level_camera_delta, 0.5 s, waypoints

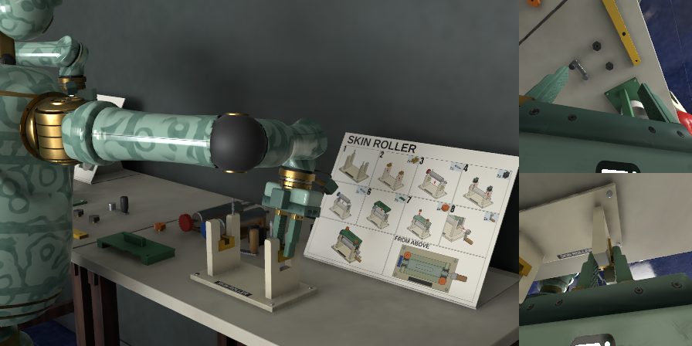R 39 448 1256, -20 96 -19, 70 0 -71, 23. L -478 313 1767, 1 100 -1, -100 1 1, 110. Base. Camera 547, 0 23 97, 100 1 0

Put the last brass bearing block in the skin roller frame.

R499521501500500500477 L500500500 B500500500
